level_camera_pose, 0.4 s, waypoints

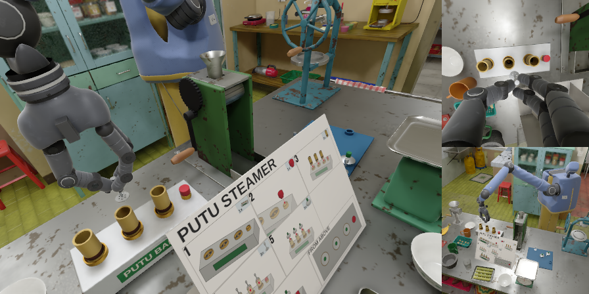R -229 271 298, 5 100 8, 85 -9 52, 0, tips 0 -11 176, 15 14 178, -15 5 176. Base. Camera 529, -6 59 80, 99 11 0
R443568325505600508585491552000t500500500i500500500m500500500 B500500500

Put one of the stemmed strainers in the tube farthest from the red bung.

R422576314505600507586492550000t500506497i500492497m500500499
